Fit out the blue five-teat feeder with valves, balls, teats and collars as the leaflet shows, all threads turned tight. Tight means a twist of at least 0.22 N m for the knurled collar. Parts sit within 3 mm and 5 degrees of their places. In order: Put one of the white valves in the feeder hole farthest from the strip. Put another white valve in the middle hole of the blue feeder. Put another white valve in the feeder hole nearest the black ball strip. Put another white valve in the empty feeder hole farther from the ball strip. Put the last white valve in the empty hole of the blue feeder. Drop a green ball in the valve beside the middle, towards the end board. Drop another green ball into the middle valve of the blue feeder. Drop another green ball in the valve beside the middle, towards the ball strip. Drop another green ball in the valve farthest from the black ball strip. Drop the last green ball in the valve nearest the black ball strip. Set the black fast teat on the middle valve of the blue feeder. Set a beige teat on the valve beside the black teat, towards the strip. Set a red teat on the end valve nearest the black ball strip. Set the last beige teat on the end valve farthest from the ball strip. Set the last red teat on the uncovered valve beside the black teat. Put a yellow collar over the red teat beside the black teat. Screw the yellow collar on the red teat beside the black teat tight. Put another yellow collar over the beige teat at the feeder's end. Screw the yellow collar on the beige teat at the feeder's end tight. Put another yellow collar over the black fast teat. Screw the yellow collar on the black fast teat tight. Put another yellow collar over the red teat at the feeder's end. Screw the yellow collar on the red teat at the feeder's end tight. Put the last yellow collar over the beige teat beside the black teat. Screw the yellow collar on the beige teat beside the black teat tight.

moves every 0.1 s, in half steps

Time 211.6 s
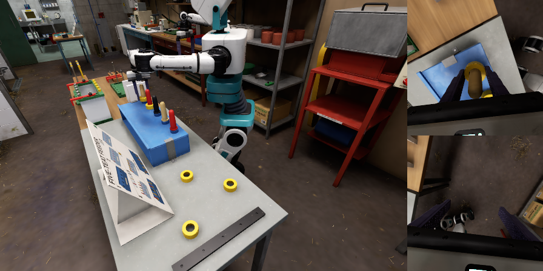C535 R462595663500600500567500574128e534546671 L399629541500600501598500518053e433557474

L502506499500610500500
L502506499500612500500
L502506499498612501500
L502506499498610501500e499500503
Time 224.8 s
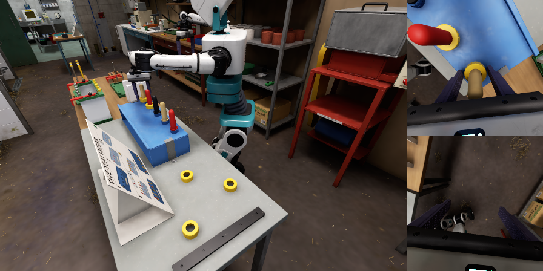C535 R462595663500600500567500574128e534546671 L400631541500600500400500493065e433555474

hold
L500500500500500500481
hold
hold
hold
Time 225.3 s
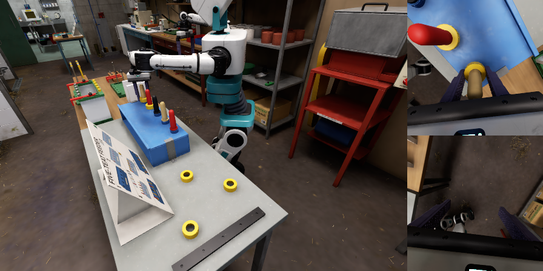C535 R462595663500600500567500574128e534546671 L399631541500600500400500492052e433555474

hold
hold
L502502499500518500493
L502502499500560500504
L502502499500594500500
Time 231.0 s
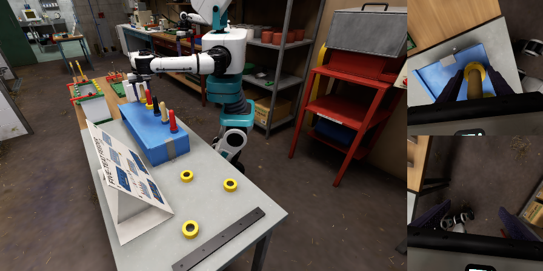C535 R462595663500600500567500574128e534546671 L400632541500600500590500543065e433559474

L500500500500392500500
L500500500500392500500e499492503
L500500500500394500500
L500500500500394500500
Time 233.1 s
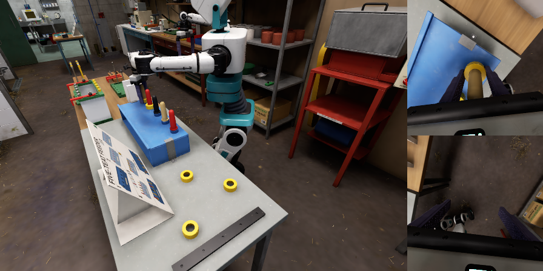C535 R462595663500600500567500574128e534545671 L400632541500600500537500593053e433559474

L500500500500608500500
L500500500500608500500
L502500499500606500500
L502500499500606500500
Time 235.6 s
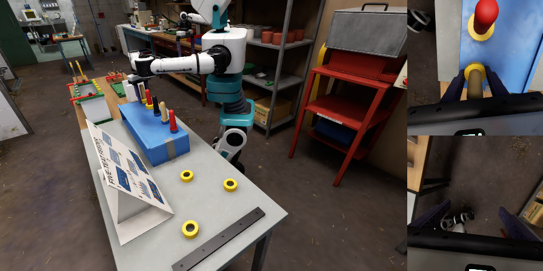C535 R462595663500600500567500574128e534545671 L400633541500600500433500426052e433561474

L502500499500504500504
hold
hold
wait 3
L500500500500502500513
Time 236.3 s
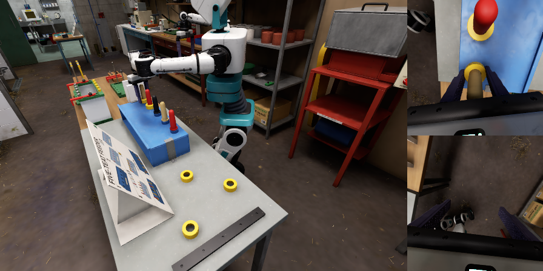C535 R462595663500600500567500574128e534545671 L400633541500600500432500426062e433561474

hold
L500500500
hold
L500500500500478500500
Re499500498 L500500500500438500500e501492502
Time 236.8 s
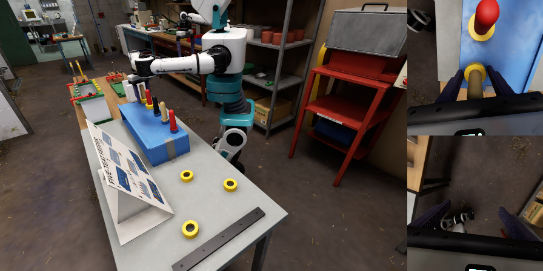C535 R462595663500600500567500574128e534545671 L400633541500600500437500422065e433561474

L500500500500432500500
L500500500500464500500
hold
L500500500
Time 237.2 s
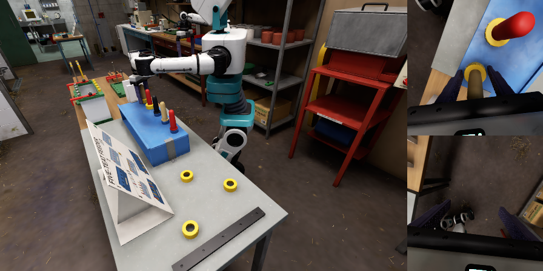C535 R462595663500600500567500574128e534545671 L400633541500600500464500407065e433560474

L500500500500500500482
hold
hold
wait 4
L500500500500500500492
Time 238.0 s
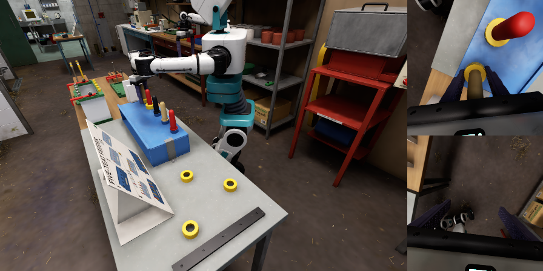C535 R462595663500600500567500574128e534545671 L400633541500600500464500407053e433560474

L500500500500508500500
L500500500500520500500
L500500500500526500500
hold
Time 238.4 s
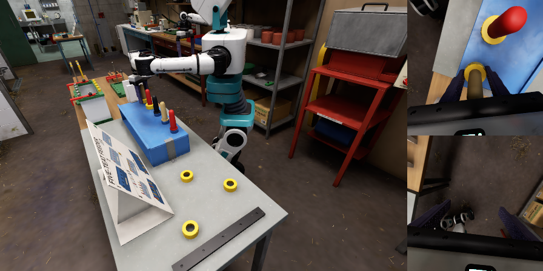C535 R462595663500600500567500574128e534545671 L400633541500600500455500411054e433561474

hold
hold
L500500500500504500512
hold
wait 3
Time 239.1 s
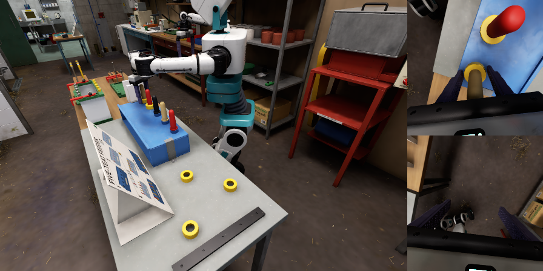C535 R462595663500600500567500574128e534545671 L400633541500600500454500411065e433561474

hold
hold
hold
L500480500
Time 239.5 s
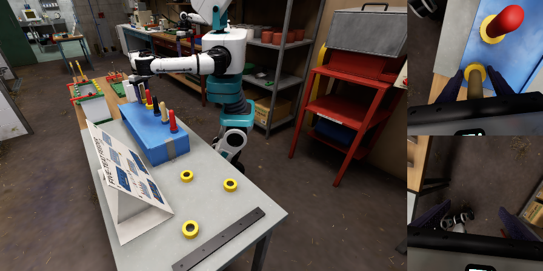C535 R462595663500600500567500574128e534545671 L400633541500600500453500412065e433561474

L500456500
L500430500
L500414500
L500402500
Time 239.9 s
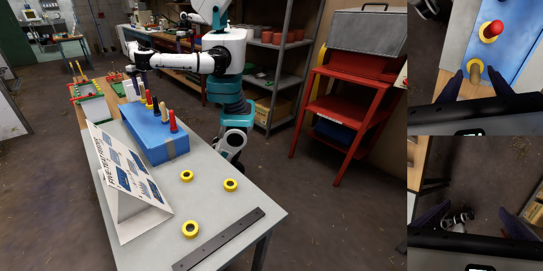C535 R462595663500600500567500574128e534545671 L400616541500600500453500412065e433554474

L500404500
L500416500
L502432499
L500450500
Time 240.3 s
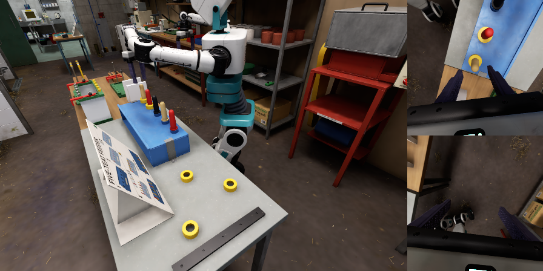C535 R462595663500600500567500574128e534545671 L400599541500600500453500412065e434545475

L500468500
L500484500
hold
hold
hold
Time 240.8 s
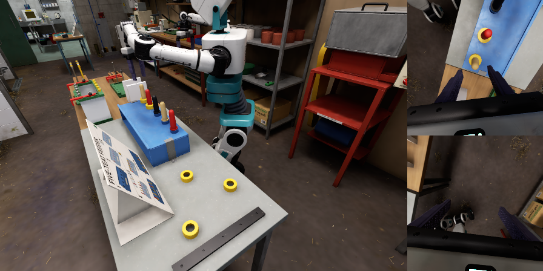C535 R462595663500600500567500574128e534545671 L400596541500600500453500412065e435543476

B500500503
B500500513
B500500528
B500500542
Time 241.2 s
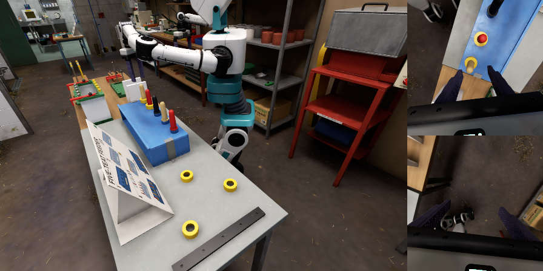C535 R454595658500600500563500578128e529545671 L400596533500600500458500409065e437543472

R498500497 L498500497 B500500553
B500500562
R499500498 L501500497 B500500569
B500500572
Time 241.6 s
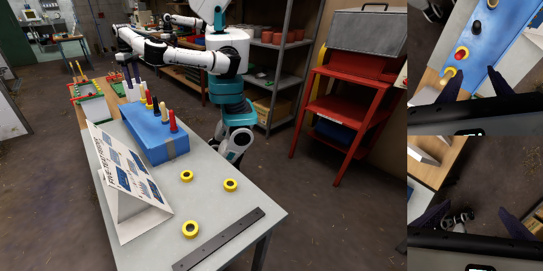C535 R432595640500600500547500588128e503545667 L402596506500600500476500403065e450543455

R499498498 B500500572
B500500568
R500500500 B500500562
B500500553
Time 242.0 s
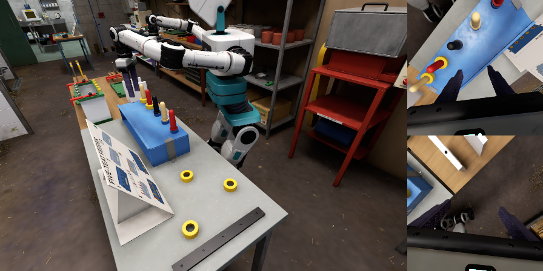C535 R412595617500600500528500596128e476545658 L410596480500600500496500400065e469543439

B500500541
R501500502 L499500503 B500500528
R500500504 B500500513
R500500504 L498500504
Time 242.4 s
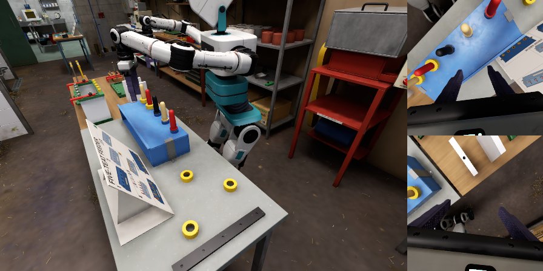C535 R407595608500600500521500598128e465545652 L414596472500600500504500400065e477543433

hold
L500500500
R500500500
hold
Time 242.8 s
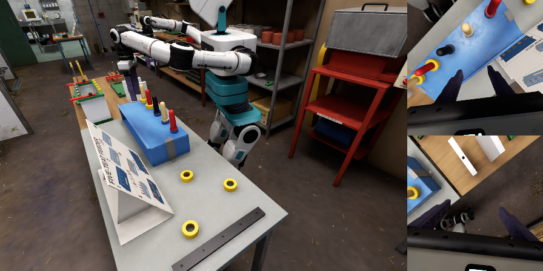C535 R407595608500600500521500598128e466545652 L414596472500600500503500400065e477543434

hold
L510508482500480500506
L523516457500456500500
L534528431500432500500
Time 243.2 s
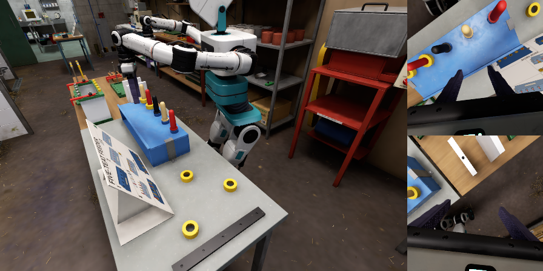C535 R407595609500600500521500598128e466545652 L417598466500600500525500403065e480544429

L542534414500414500500
L549538405502404499500
L552538403502400499500
L552540403500398500500
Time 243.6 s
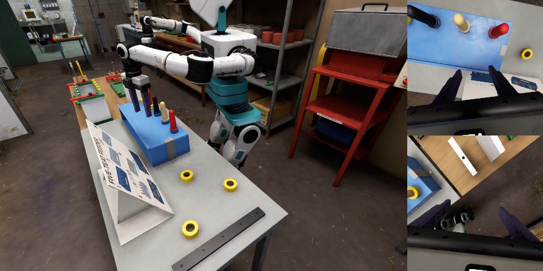C535 R407595608500600500521500598128e466545652 L428607445499600500583501445071e493548414

L551540401499398498500
L549540402499398498500e573512454
L549538402500398500500
L549536402500398500500
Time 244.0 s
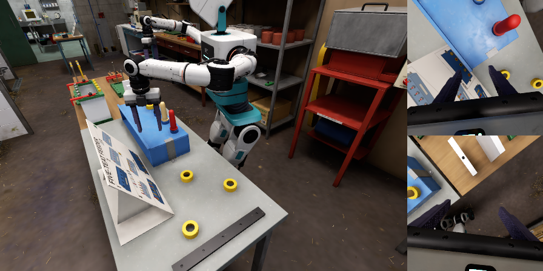C535 R407595609500600500521500598128e466545652 L439615424500600500598500519071e509552403

L551540401502398499500
L551540401500398500500
L551538401499400498500
L549538402499400498500
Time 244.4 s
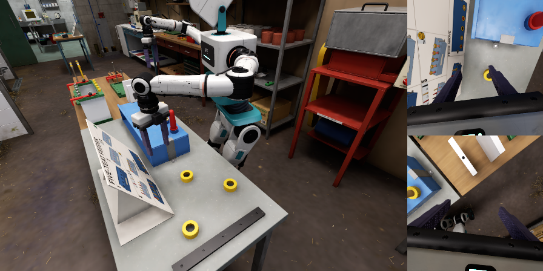C535 R407595608500600500521500598128e466545652 L450624402500600500557499582071e523557397

L549540402500398500500
L551540401498398501500e550508492
L551538401498400501500e539504494
L549536402500400500500
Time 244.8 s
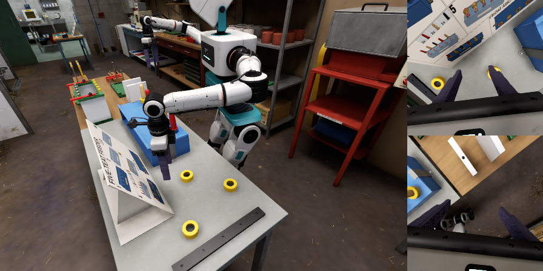C535 R407595609500600500521500598128e466545652 L461632380500600501483499599071e534559395

L549538402499398498500
L549540402497398499500
L549540402497400499500
L550538404498400501500
